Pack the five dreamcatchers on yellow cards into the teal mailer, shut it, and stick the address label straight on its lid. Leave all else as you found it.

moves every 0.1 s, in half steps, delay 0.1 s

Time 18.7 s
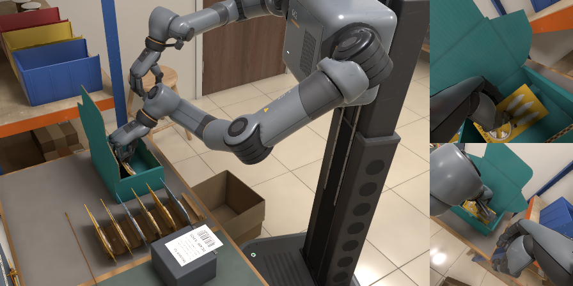C536 R454674553518598511417521449026t517526624i525568624m506568624r485569621e526632627 L438703502488599493585514551013t517468623i525438625m506439624r487459558e523644449

L525416475508500486500i500499500m500499500r500501504
L542436450508500486500t500501500r500501506e515488431
L551468421506500490500r500501506e535496413
L553490405503500493500m500499500r500500504e550502408
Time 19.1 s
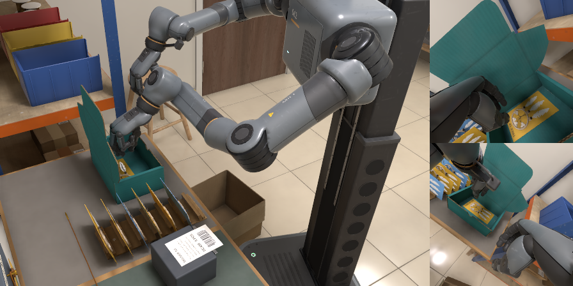C536 R454674553518598511417521449026t517526624i525568624m506568624r485569621e526632627 L445689495495600498586505551014t517468623i525438625m506438624r487460563e524641439

L554498401503500493500e557500411
L555500401503500493500r500500501e565496414
L554498403502500494500r500500501e569490420
L555500406502500494500e571482425
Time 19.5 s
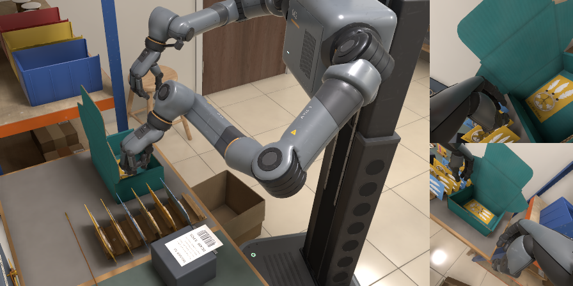C536 R454674553518598511417521449026t517526624i525568624m506568624r485569621e526632627 L456688474500600501586500551015t517469623i525437625m506437624r487460566e536641419

L553504409502500494500e571478431
L549528427502500494500
L541552452
L528560479
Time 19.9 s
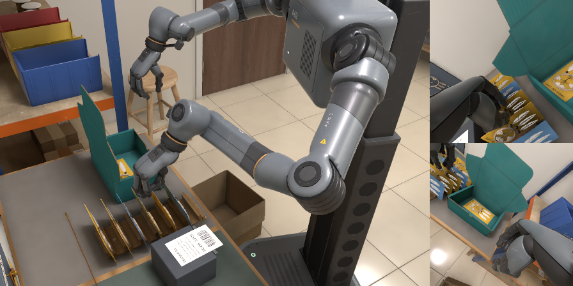C536 R454674553518598511417521449026t517526624i525568624m506568624r485569621e526632627 L467692456503600503586496551015t517469623i525437625m506437624r487460567e552638405

L516552498
L507532505
hold
hold
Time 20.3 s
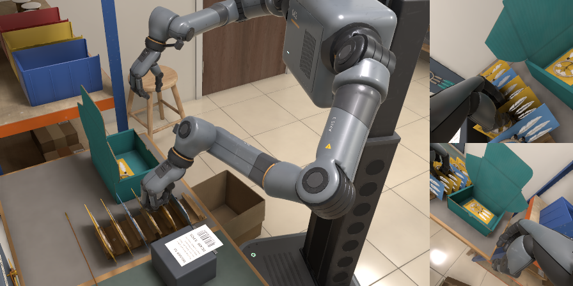C536 R454674553518598511417521449026t517526624i525568624m506568624r485569621e526632627 L471701455504600503586495551014t517469623i525437625m506438624r487460567e557641405

Lm500499501
Lt500498500i500503500m500502501
Lt500496500i500505500m500504500
Lt500496500i500505500m500505500
Lt500496500i499506500m500505500
Lt500501500i499506500m500505500
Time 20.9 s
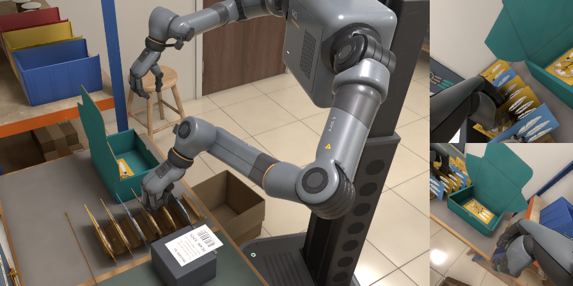C536 R454674553518598511417521449026t517526624i525568624m506568624r485569621e526632627 L471701455504600503586495551008t517466624i525442625m506442624r487460567e557641405

Li499506500m500505500
L500494500t500497499i500501499m500501499
L500464500501500498500t501490497i500502498m500502498r500500498
L499430502t502484495i500504497m500504497r500500497e487472488
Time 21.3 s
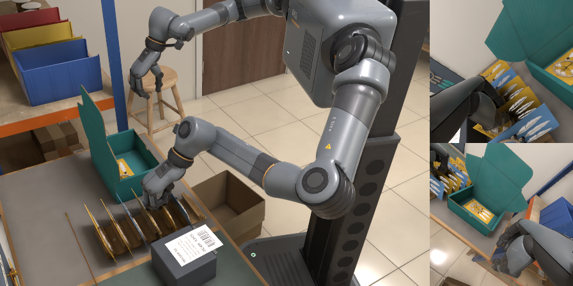C536 R454674553518598511417521449026t517526624i525568624m506568624r485569621e526632627 L471701455504600503586495551004t517467624i524447625m506447625r487460567e557641405

L501408507t502484495i499507497m500506497e481466488
L499404519501500498500t501487496r500500497e475474497
L483426547501500496500r500500497e451492521
L466454575502500494500r500500497e426504546
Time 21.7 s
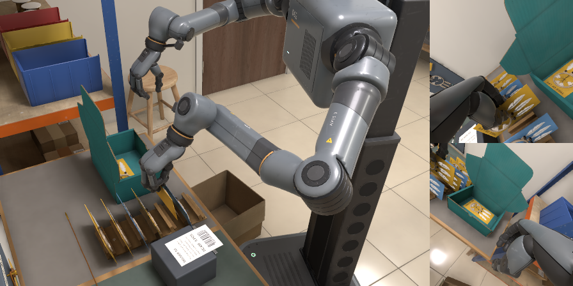C536 R454674553518598511417521449026t517526624i525568624m506568624r485569621e526632627 L470683457505600503586494551000t517463623i524446624m506446624r487460563e553635402

L455480590502500494500r500500497
L451492595502500494500
L453498597502500494500r500499497
L455498596504500495500
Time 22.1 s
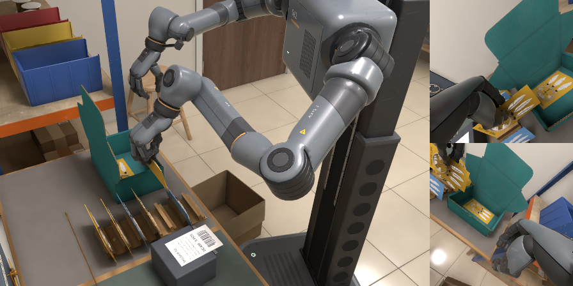C536 R454674553518598511417521449026t517526624i525568624m506568624r485569621e526632627 L462677475509600505585490551000t517463623i524446624m506446624r487460560e537637415

L455500596504500495500e437494583
L454502594503500497500t502487496r500499499e443488583
L454520587503500497500e456492584
L461544575503500497500
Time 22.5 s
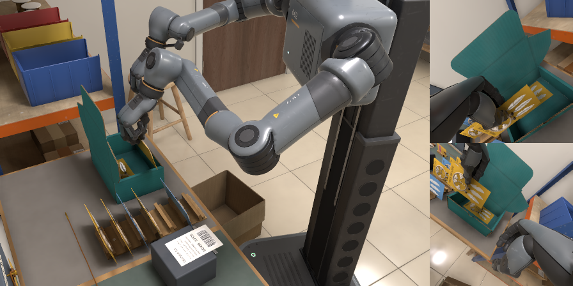C536 R454674553518598511417521449026t517526624i525568624m506568624r485569621e526632627 L452677496513599507585486551000t517463623i524446624m506446624r487459557e523636434

L477574547
L492592520
L499584502
L501560496
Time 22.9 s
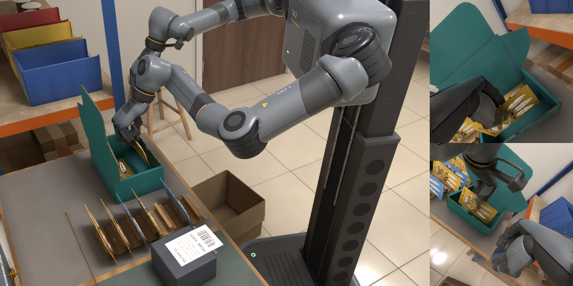C536 R454674553518598511417521449026t517526624i525568624m506568624r485569621e526631627 L446691508515599508585483551000t517463623i524446624m506446624r487458557e520639446

L501534496
hold
hold
hold
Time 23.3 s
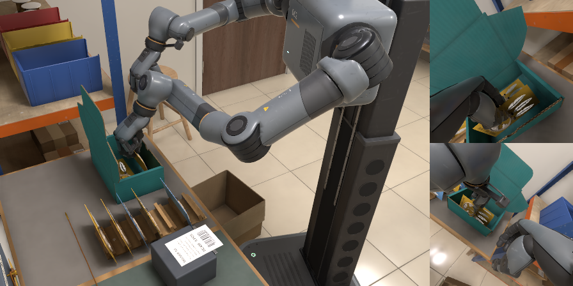C536 R454674553518598511417521449026t517526624i525568624m506568624r485569621e526631627 L446699507514599508585484551000t517463623i524446624m506446624r487458557e522642448

L506496502t501490497i500506498m500505498r500499499
Lt500497499i500502499m500502499r500499500
L496500499495500507500t500501500i500499500m500499500r500501500
L485506490492500514500t500501500r500501501e494494498
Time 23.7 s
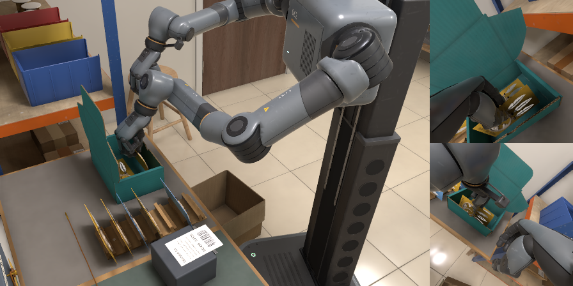C536 R454674553518598511417521449026t517526624i525568624m506568624r485569621e526631627 L447699508514599508585484551001t517463623i524446624m506446624r486457557e522642447

L477512487487500521500t500501500i500498500m500498500
L478518485486500525500t500502500i500497500m500497500
L479518487485500526500t500505500i501494500m500494500r500500501
L479514487486500525500t500504500r500501505
